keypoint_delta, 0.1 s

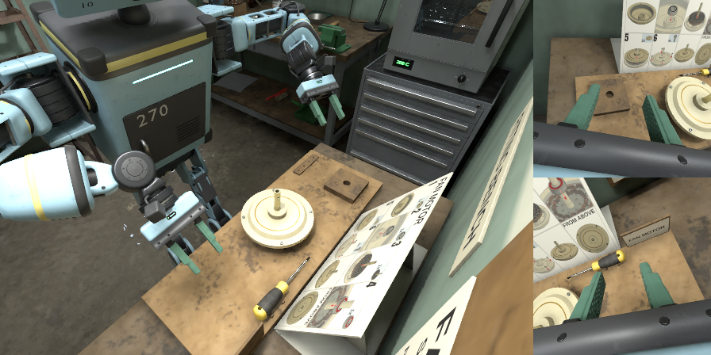R -128 500 298, 58 70 -42, -70 16 -69, 46. L 180 467 729, 40 57 -72, -87 -1 -49, 56. Base. Camera 694, -1 69 72, 100 2 0

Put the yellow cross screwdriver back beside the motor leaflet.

R464490495513489520535478500 L500500500500500500500500500 B500500500
